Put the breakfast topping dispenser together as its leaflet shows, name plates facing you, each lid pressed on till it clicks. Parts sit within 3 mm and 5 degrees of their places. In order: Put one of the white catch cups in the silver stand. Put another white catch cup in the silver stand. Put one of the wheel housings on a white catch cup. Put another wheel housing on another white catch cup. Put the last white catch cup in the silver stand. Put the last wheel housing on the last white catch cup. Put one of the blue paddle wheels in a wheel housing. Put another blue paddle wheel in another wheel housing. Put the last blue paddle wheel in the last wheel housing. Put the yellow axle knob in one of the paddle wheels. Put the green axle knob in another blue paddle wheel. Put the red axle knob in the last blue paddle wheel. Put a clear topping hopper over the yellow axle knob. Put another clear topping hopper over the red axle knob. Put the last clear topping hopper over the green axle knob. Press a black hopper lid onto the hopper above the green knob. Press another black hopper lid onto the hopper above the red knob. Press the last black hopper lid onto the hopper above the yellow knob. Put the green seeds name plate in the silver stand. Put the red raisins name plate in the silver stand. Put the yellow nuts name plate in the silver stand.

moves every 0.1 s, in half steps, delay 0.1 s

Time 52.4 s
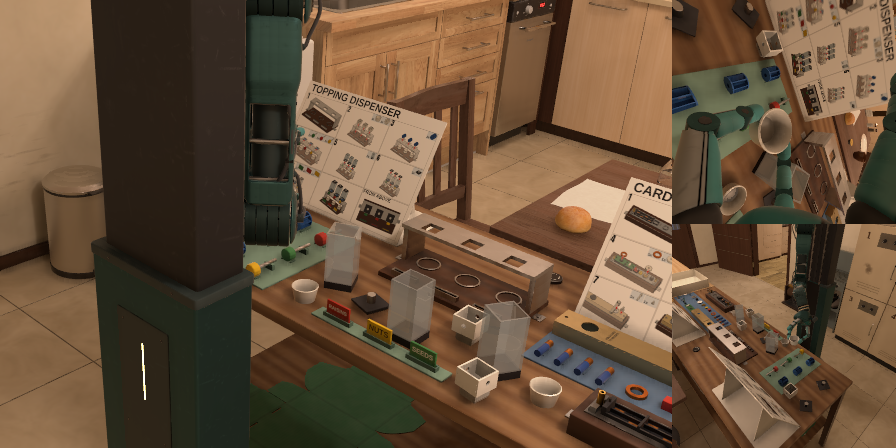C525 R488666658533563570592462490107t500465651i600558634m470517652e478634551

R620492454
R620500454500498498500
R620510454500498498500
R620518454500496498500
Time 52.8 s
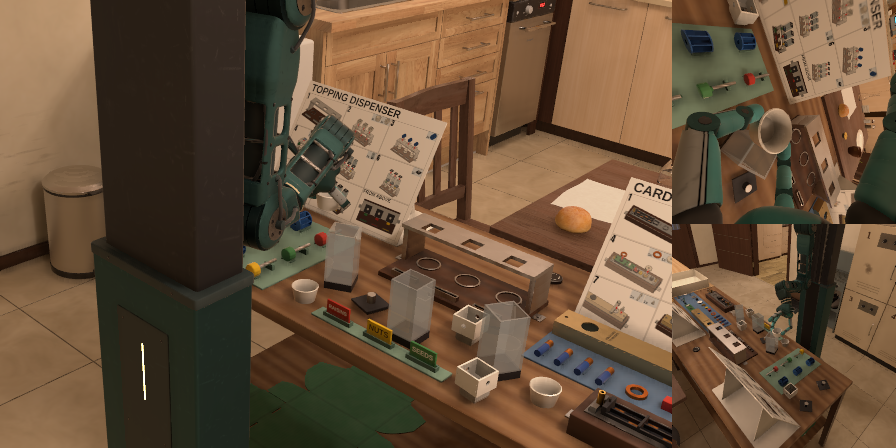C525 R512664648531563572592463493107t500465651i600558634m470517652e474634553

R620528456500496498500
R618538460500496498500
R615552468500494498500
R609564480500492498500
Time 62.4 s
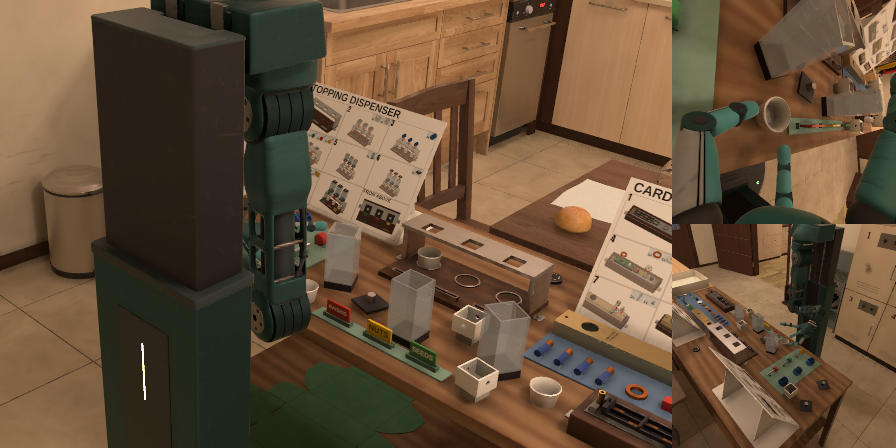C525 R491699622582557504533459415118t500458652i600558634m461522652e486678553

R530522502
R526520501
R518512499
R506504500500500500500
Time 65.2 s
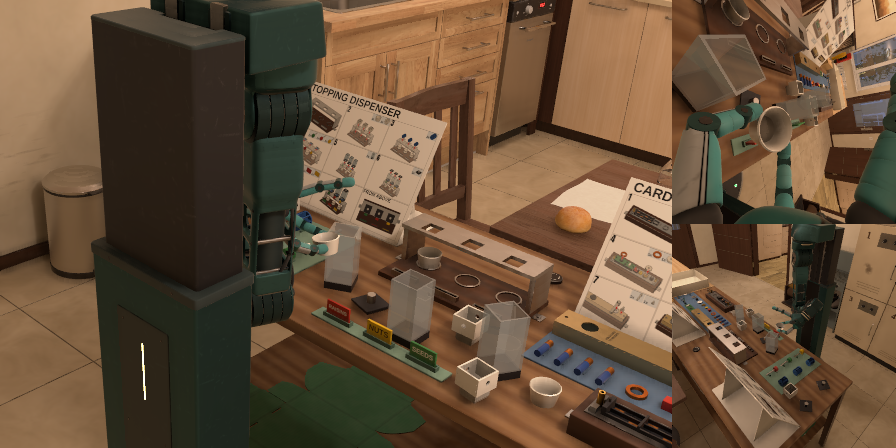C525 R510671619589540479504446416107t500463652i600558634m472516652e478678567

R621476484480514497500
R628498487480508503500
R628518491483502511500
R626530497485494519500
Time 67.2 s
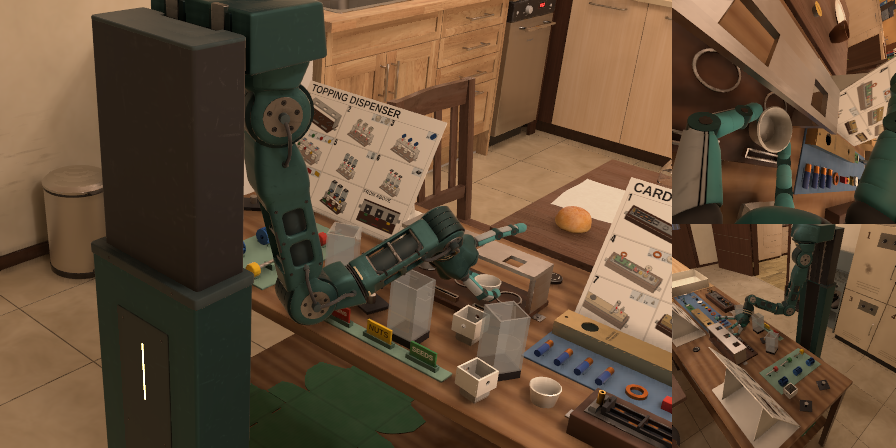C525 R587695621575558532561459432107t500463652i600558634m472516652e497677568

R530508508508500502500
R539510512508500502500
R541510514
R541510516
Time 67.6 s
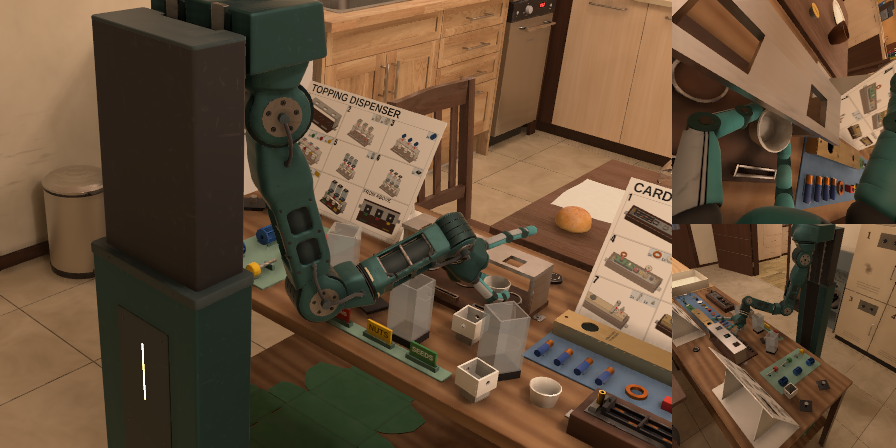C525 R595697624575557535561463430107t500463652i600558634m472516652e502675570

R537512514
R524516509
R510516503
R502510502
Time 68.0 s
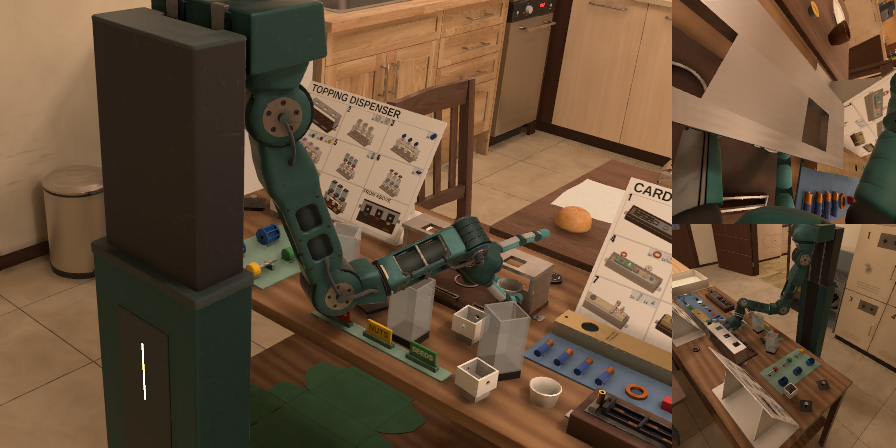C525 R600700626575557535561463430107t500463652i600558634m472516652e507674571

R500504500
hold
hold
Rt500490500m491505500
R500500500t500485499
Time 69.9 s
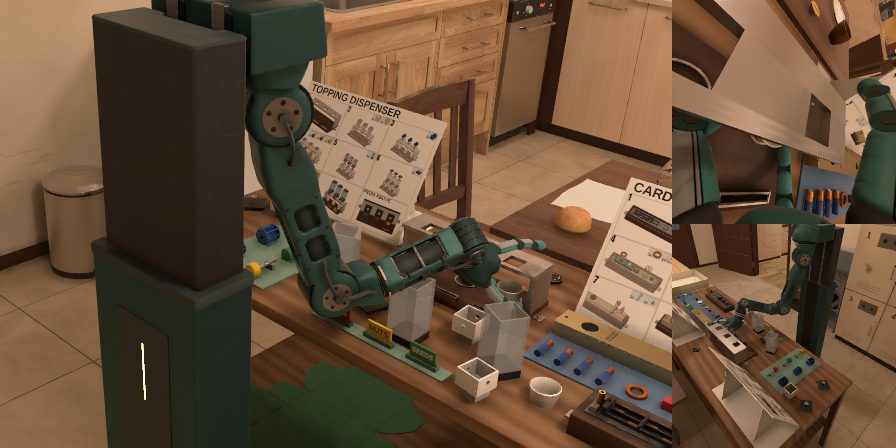C525 R596698624575557535561463430109t500444652i570540651m455526653e504675570

R445458477t500502500i487493501
R429450480498502502500i489493500
R411442487498502506500i489494500
R398440509498504508500t500497500i489494500
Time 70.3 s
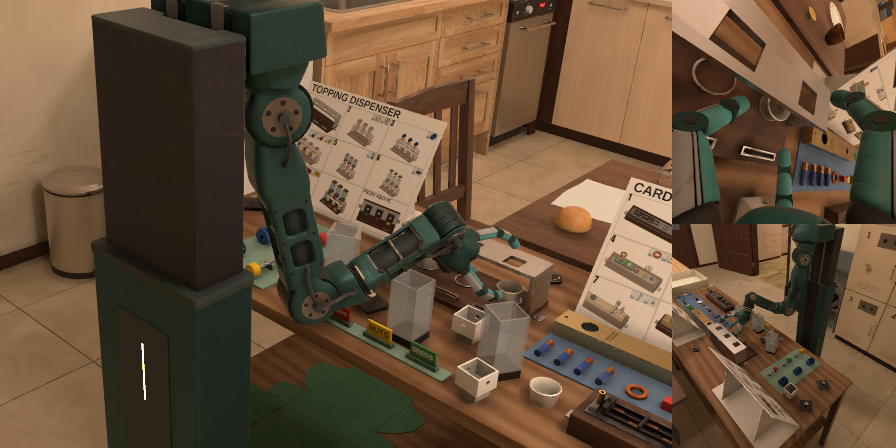C525 R582687620574558534561463430097t500446652i555532652m455526653e495677567

R396446533498504508500t500499500i495497500
R397456557497506510500t500501500i495497500
R402464575497506514500t500501500i498499500m502499499
R408472587499508514500t500506500i491495500m508496499
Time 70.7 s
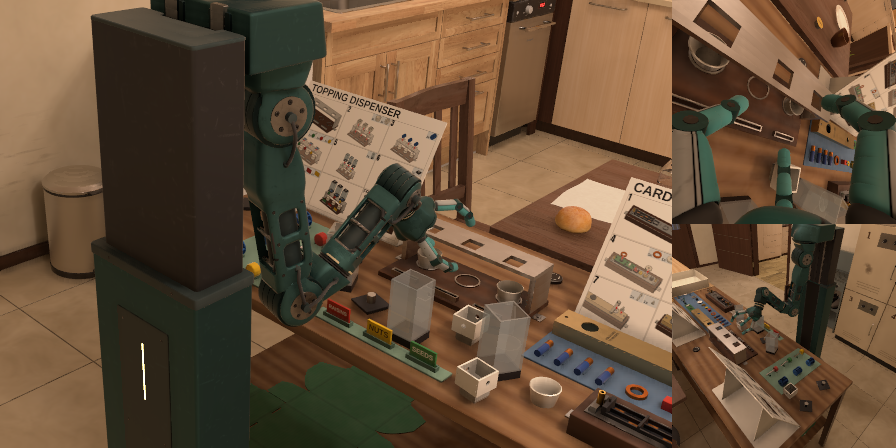C525 R560678630571564530561466428092t500446652i548528652m455526653e490677570

R413478591499508514500t500501500i498499500m500500499
R413482595497508516500m497502500
R415486597497508518500
R417488598499508518500
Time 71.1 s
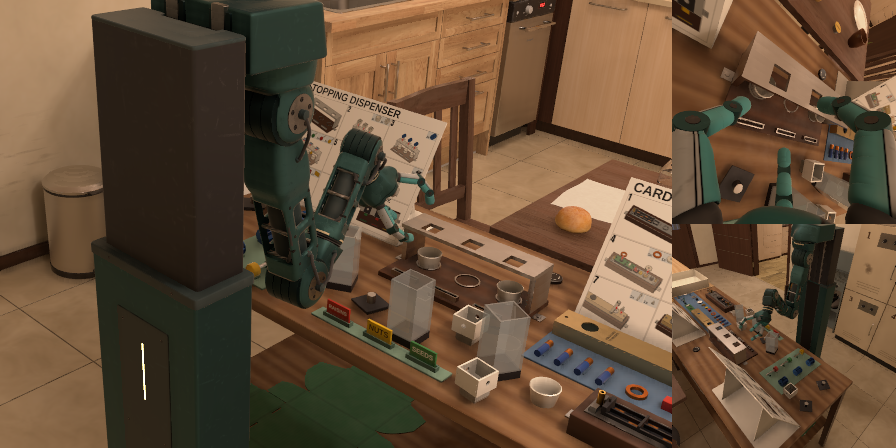C525 R542674650565572524559471424089t500447652i546526652m455526652e492675583

R417490598499510520500
R417492598497510522500
R417494598497510522500
R417496598497512522500
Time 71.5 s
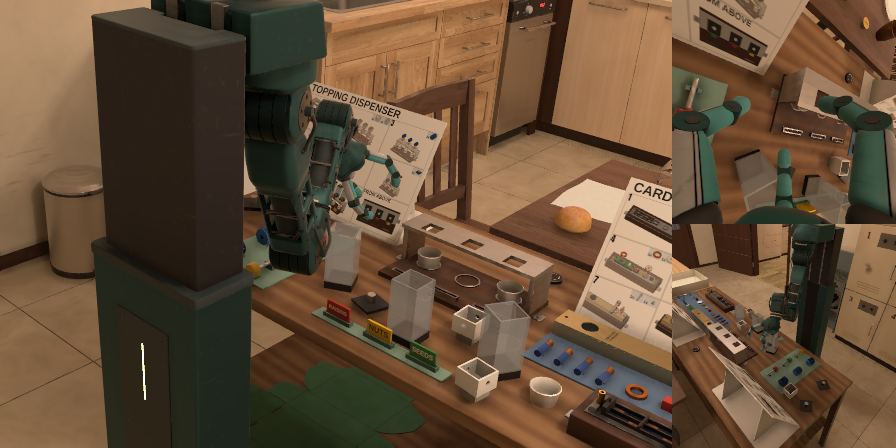C525 R525673670556581517556478420090t500447652i546527652m454527652e490668601

R417500596497514524500
R417502596497514526500
R417506596499514528500
R417510594500516530500
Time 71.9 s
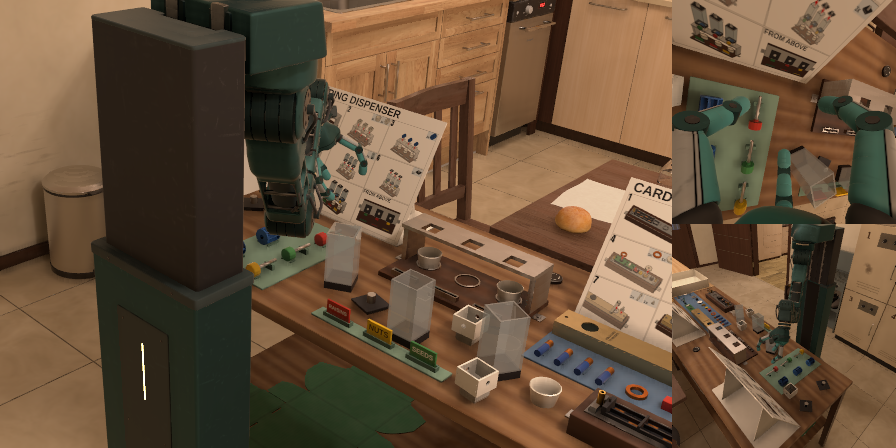C525 R507673691542590509550486415090t500447652i546527652m454527652e486658617

R417516592498518534500
R419524590498520536500
R422536586498520538500
R436552571498520538500
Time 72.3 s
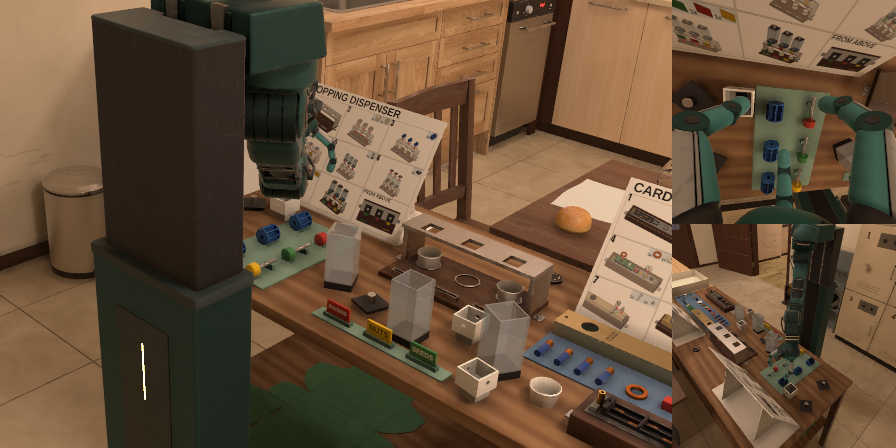C525 R489679709519598502540494409090t500447652i546527652m454527652e483644630

R453562551498518536500
R473562527499514526500
R493552512503508514500
R502532502
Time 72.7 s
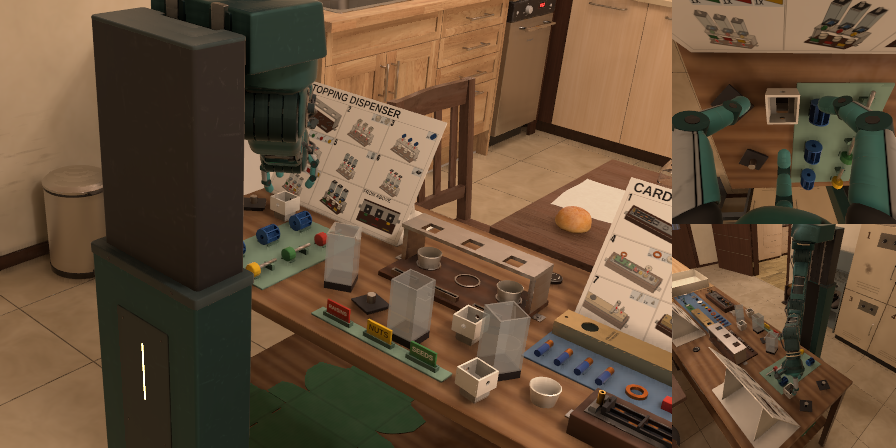C525 R481691717501600499531499405090t500447652i546527652m454527652e483638635

R504512500502502502500
hold
hold
R500522498502498502500t500503500i497498500m503498500
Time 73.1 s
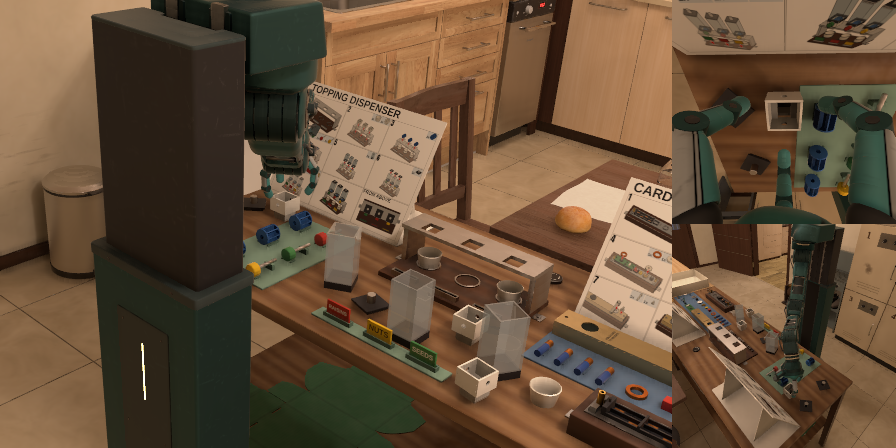C525 R482692717500600500530500405090t500447652i546527652m454527652e484638634

R500542496t500508500i492496500m507496500
R500546496t500512500i489494500m511494500
R500534500t500512500i490494500m510494500
R500520500t500512500i490494500m510494500
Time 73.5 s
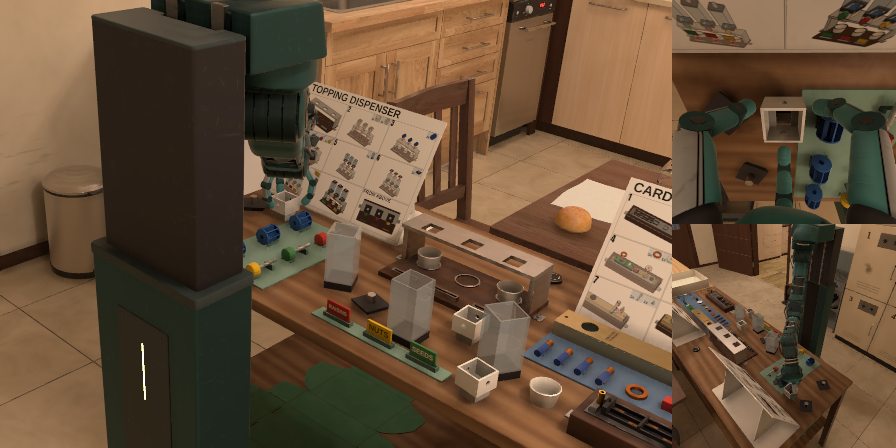C525 R481700716500600500531500405069t500458652i537521652m463521652e484640633

Rt500512500i490494500m510494500
Rt500510500i490494500m510494500
Rt500502499i496498499m503498499
Rt500506497i490494496m506496497
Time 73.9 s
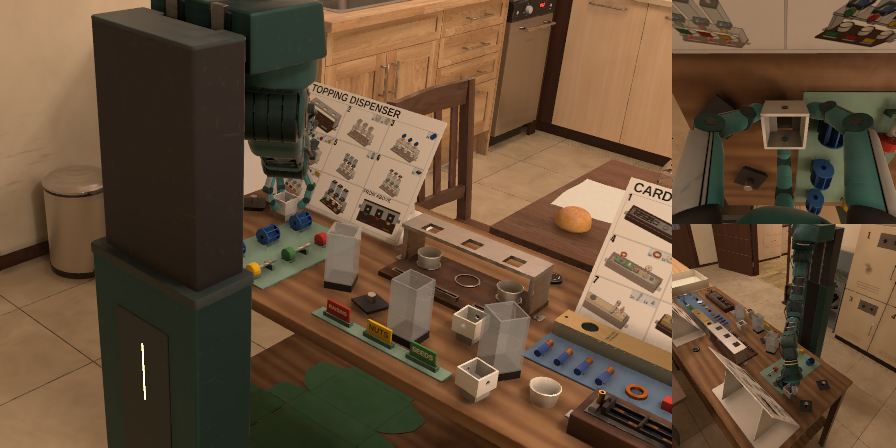C525 R481701716500600501531501405053t500465653i532519653m472516653e484640633

Rt500512495i483490493m511494495
hold
Ri485491494
R500498500
R500492500e500490502
R500478500i485491495e500476502
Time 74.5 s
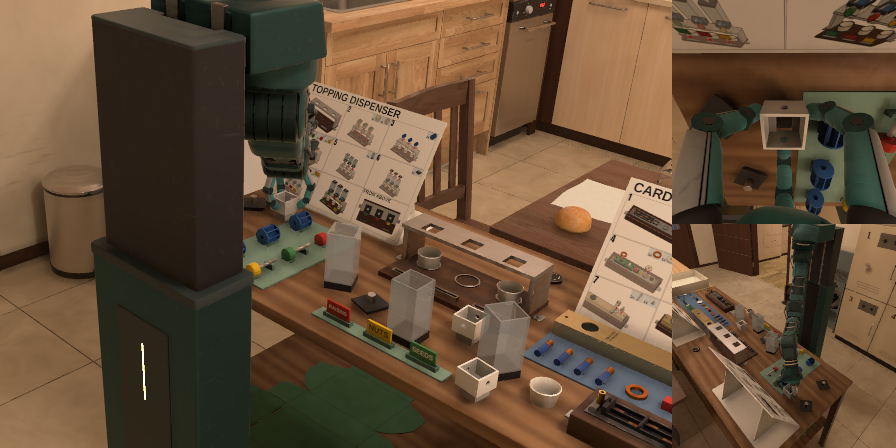C525 R481701716500600500531500405051t500465652i531518652m473515651e484639633

R500462500e500462502
R500450500e500456500
R500442500e500454500
R500444500e500456500
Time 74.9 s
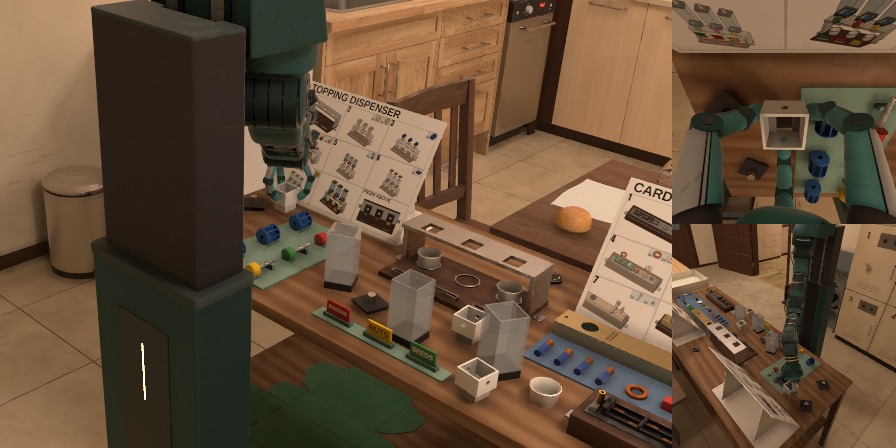C525 R481692716500600500531501405051t500465652i531518652m473515651e484631633

R500454500i485490495m509495497e500456500
R500460498i485490495e500456500
R500454500i485490495e500454500
R500454500i485490495e500456500
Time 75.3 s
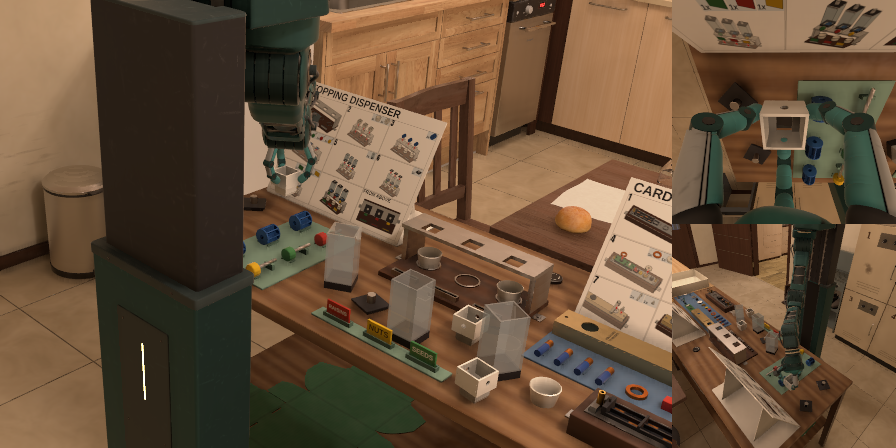C525 R481682716500600500531500405051t500465652i531518652m473515651e484621633

R500456500i485490494e500456502
R500458498i485489494e500456500
R500464500i486489494e500454500
R500476500i486489495e500460502
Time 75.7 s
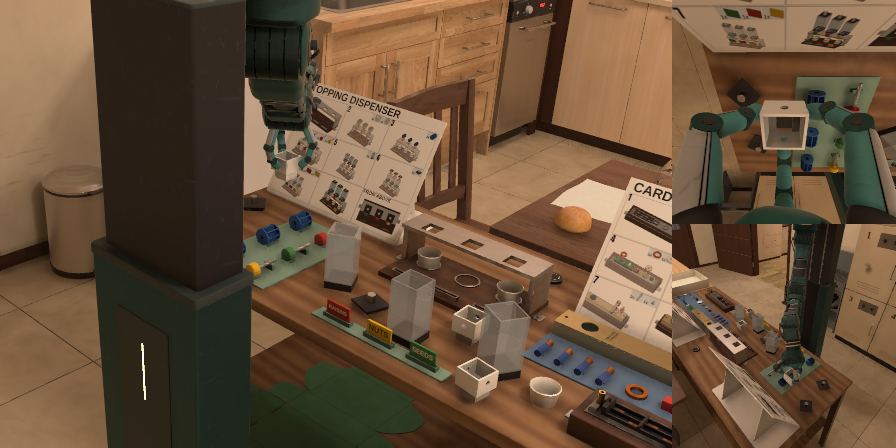C525 R481673716500600500531501405051t500465652i531518652m473515651e484612633

R500488500i486489495
R500496500i486489495
Ri486489494
Ri486489494m508495497
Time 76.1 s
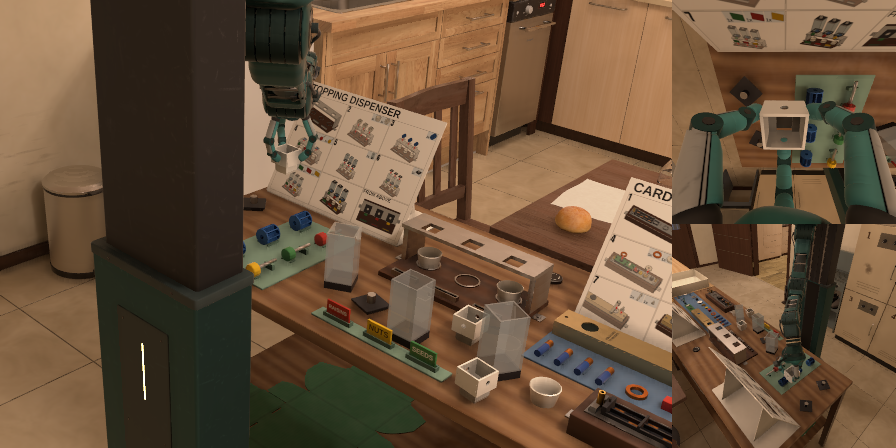C525 R481671716500600500531501405051t500465652i531518652m473515651e484609633

Ri486489494m508495497
R506498496i486489495m508495497
R529496478i486489495m508495497
R556496459i486488495m508495497
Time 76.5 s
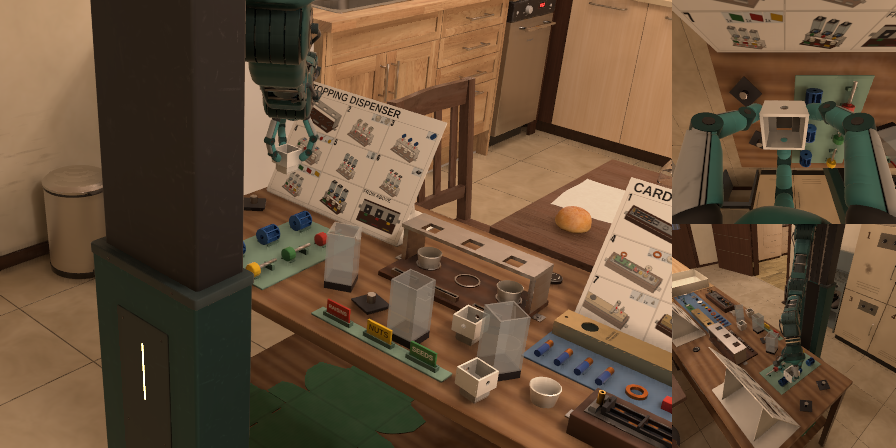C525 R484671715500600501531501405051t500465652i531518652m473515651e485612632

R581492442i486488494m508495497
R597486433i486488494m508495497
R600484427i486488494m508495497
R598482427i486488494m508495497
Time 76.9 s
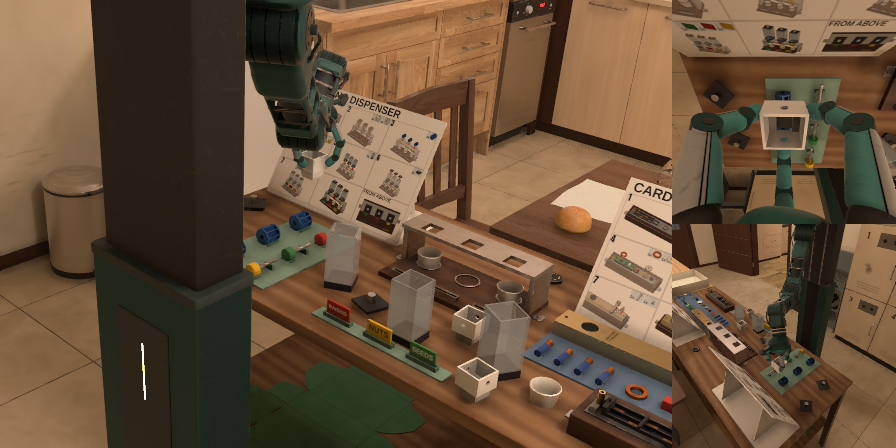C525 R502668701499600501531501405051t500465652i531518652m473515651e493623621

R598482429t500513496i486488495
R598480429i487488495
R600480429i487488495
R603480431i486487494m508495497
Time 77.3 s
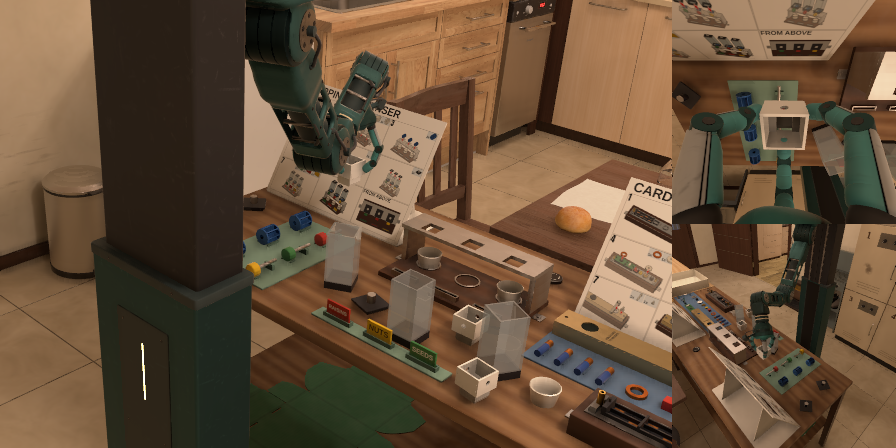C525 R522664686500600501531501405051t500465652i531518652m473515651e502628612

R603484431i486487495
R601486431i486487495
R603492431i487487495
R601498433i486487494m507495498
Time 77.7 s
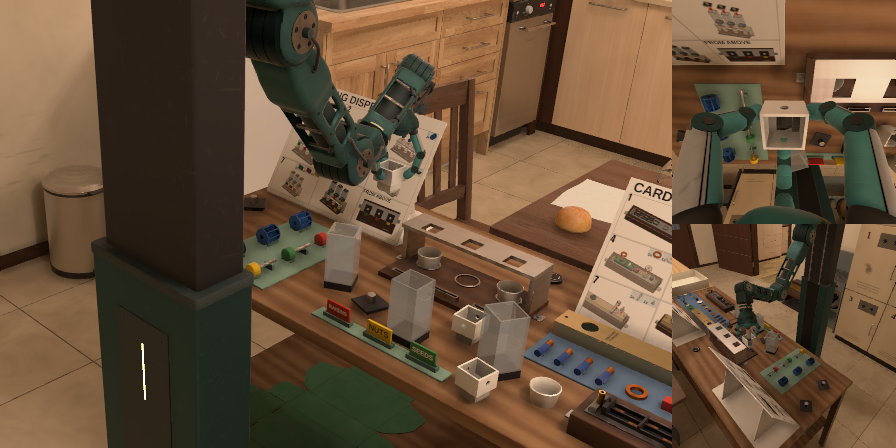C525 R543662671499600501531501405051t500465652i531518652m473515651e513629605

R595510439i486487494m507495498
R583526448i486487494m507495498
R558542463i486487494m507495497
R533550480i487487494m507495498
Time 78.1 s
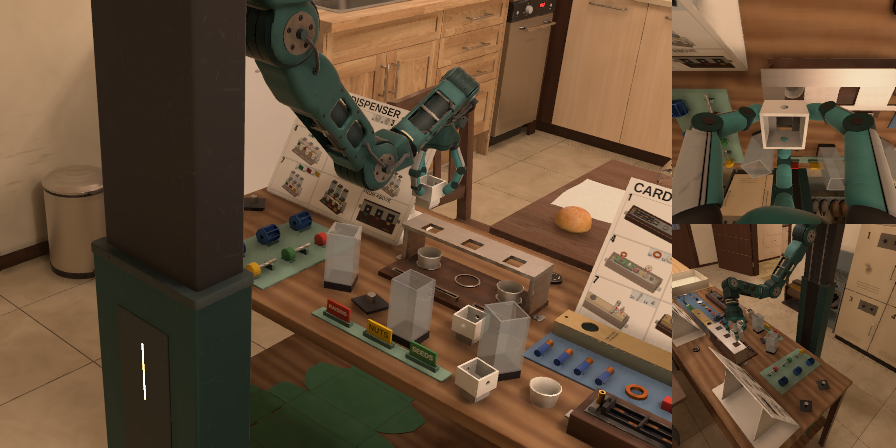C525 R560667660499600501531501405050t500465652i531518652m475514651e520628600

R512546493i487487494m504496498
R502536498i487486494m502498500
R498520500i487486494m500499500
R500506500i487486494m500499500
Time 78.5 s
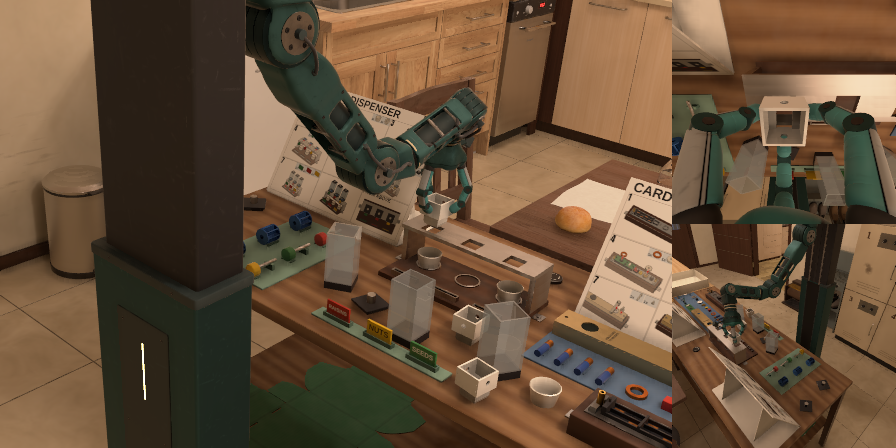C525 R562674659499600500531501405048t500465652i531518652m477513650e520629598

Ri488486494m500499500
Ri488486494m500499500
Ri488486494m499499500
R496500498500498498500i488485494m499499500
R494500496502498498500i488485494m499499500
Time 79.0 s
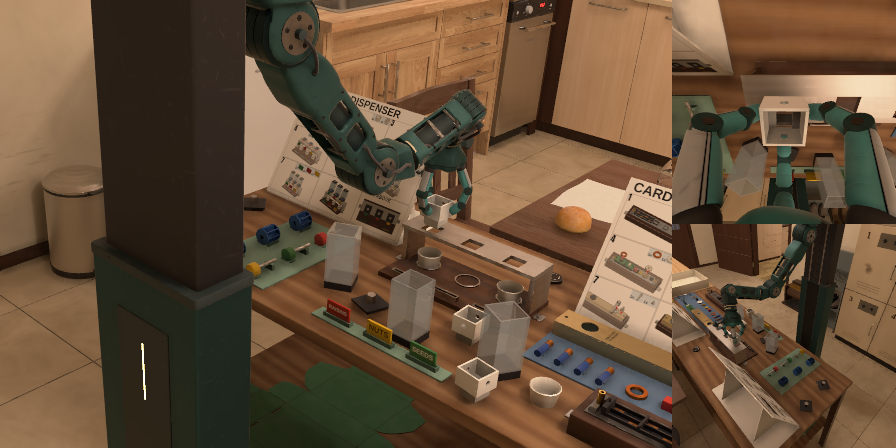C525 R562674659500600500531501405048t500465652i531518651m477513650e520629598

R494500494i488485494m499499500
R496500494502500498500t500512496i488487495m507496497
R498510496i488487495
R500520500i488486495m502499499
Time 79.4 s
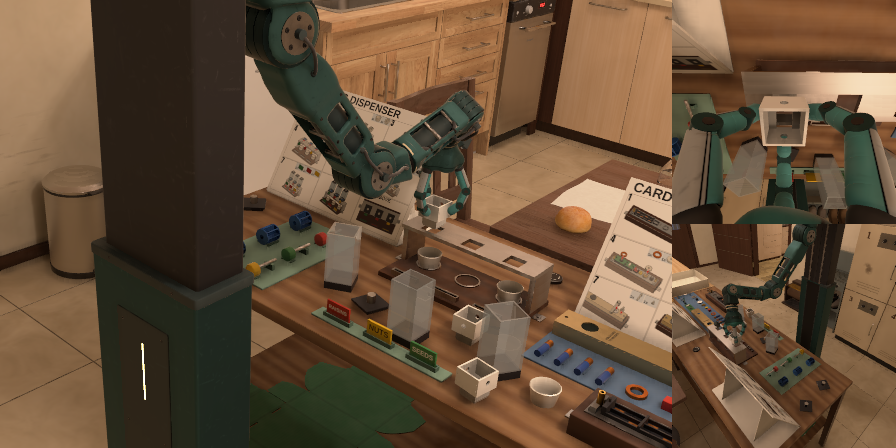C525 R561675658501600502532501405048t500465652i531518651m478513650e518631597

R500524500t500513495i487485494
R500524500i487485494
R500524500t500513496i488486495
R500520500i488486495
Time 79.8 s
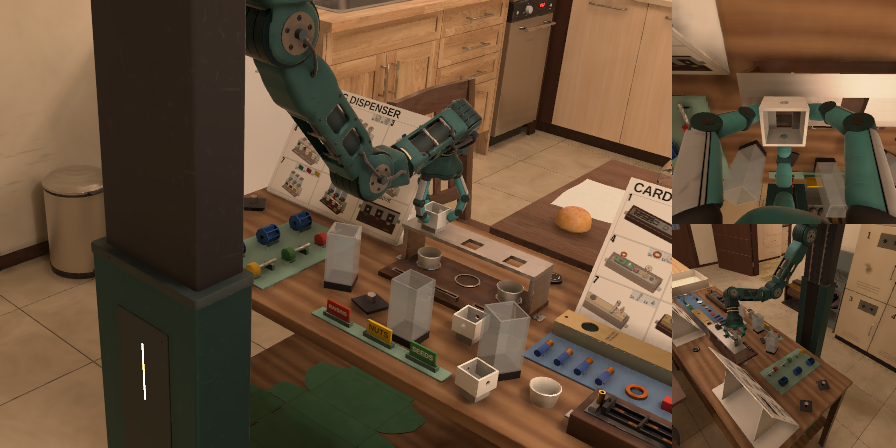C525 R561680658501600501532501405048t500465651i531518651m477513650e518631596

R500512500502500500500i488486495
Ri488485495
Ri488485494
Ri488485494
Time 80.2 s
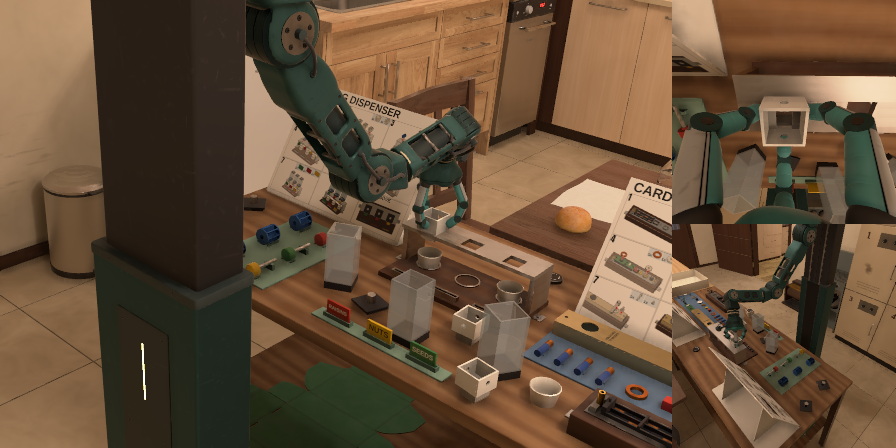C525 R561682658501600502532502405048t500465652i531518651m477513650e518632596

Rt500509498i491491497
R500500500t500503500i497497500m501500500
R500502500t500499500i501500500m499500500
R500500500t500499500i501501500m498501500
R500492500t500498499i501501499m498501500
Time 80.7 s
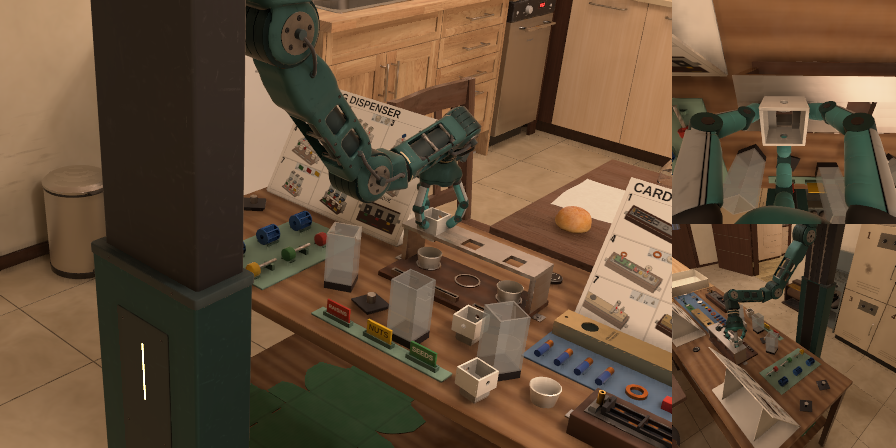C525 R561682658501600502532502405050t500463652i532518652m477513650e518632596

R500470500t500498500i502501500m497502500
R500448498500504500500t500494500i505503500m492505501
R501434484498518498500t500488501i511506501m484509502
R502436462498534498500t500485500i513507501m481511502
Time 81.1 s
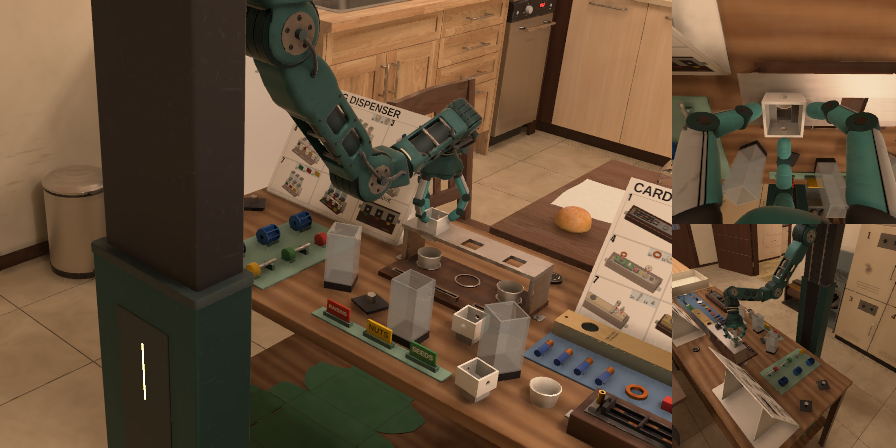C525 R561674658502600502530502405060t500459652i535520652m472516651e517632596

R504450426500550498500t500490500i509505500
R509466395500560498500m491505500
R510482375500562498500m496502500
R509494369500560500500i501500500
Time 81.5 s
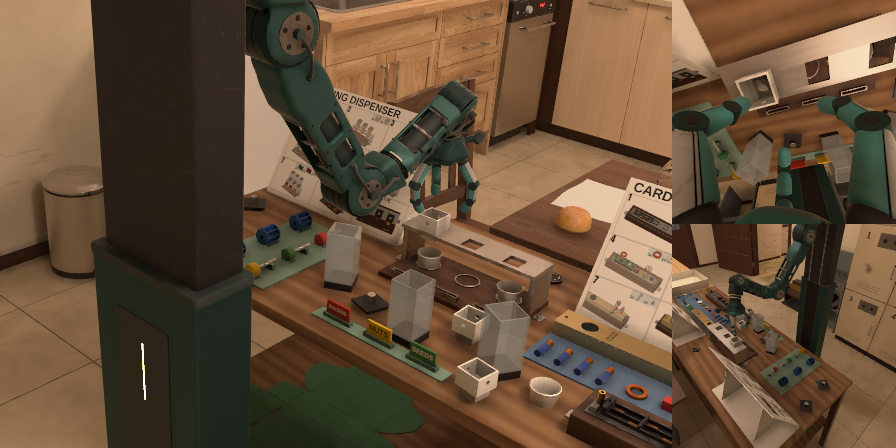C525 R562665641504600502493502400088t500447652i546526652m455526652e511639585

R511502369498556500500
R511504369498554500500
R511504367498552500500
R511504367500550500500
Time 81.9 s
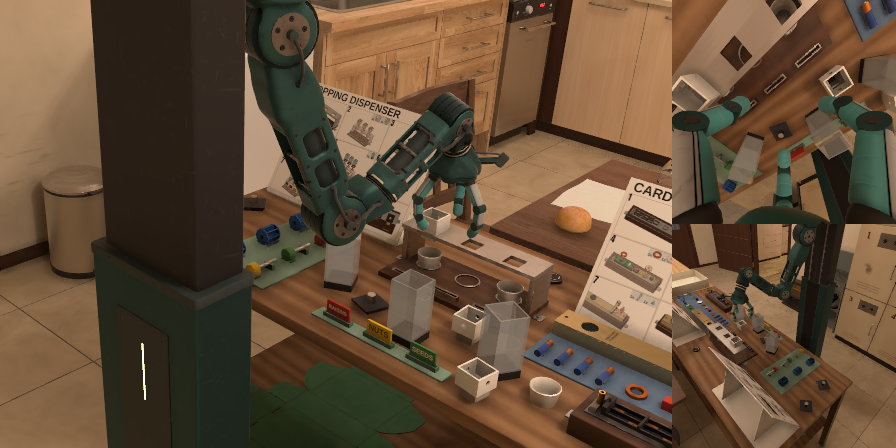C525 R564664614505600501455503411089t500447652i546527652m454526652e503644572

R513502367500550500500
R513502367500550500500
R513504367498550502500
R513506367498550502500
